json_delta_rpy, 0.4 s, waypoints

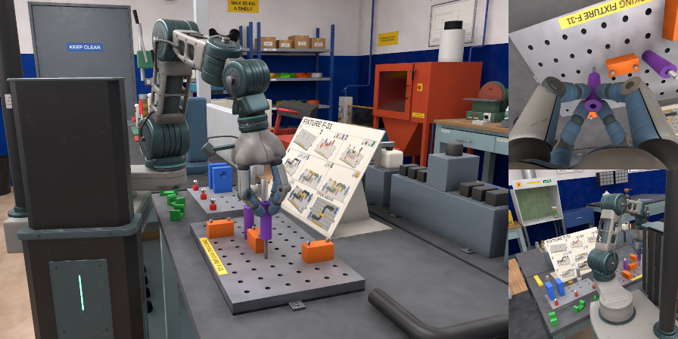R -279 -405 139, -3 -14 -99, 69 -72 8, 17, tips 0 -18 156, 18 0 156, 0 17 156, -17 0 156. Base. Camera -1099 -313 401, 97 -8 -22, -9 -100 -1

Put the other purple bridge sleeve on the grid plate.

{"arm": {"position": {"x": 0.4, "y": -0.1, "z": -42.9}, "rotation": {"roll": 0.0, "pitch": 0.2, "yaw": -0.1}, "grip": 0.01, "thumb": {"thumb_x": 0.0, "thumb_y": 11.4, "thumb_z": -6.1}, "index": {"index_x": -20.0, "index_y": -3.0, "index_z": -12.0}, "middle": {"middle_x": 1.0, "middle_y": -19.8, "middle_z": -11.7}, "ring": {"ring_x": 18.0, "ring_y": -3.0, "ring_z": -10.0}}}
